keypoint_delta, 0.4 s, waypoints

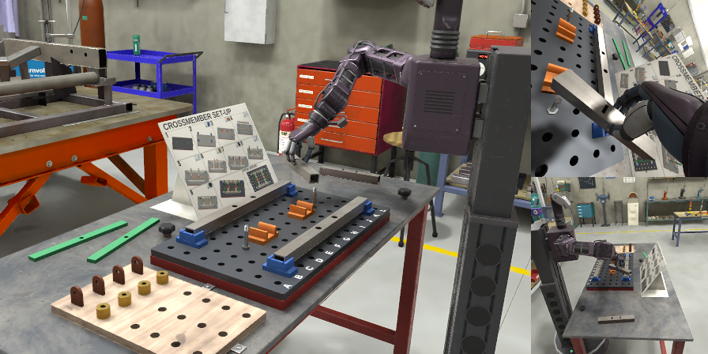R 114 455 1581, -4 100 4, -94 -3 -35, 24, tips 13 20 104, 20 57 105, 5 57 105, -8 35 47, -18 35 43. Base. Camera 588, 1 31 95, 100 -3 0

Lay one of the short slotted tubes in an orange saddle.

R501500430480499504516501496t500520494i499492498m501489496r500500500l501499500 B500499500
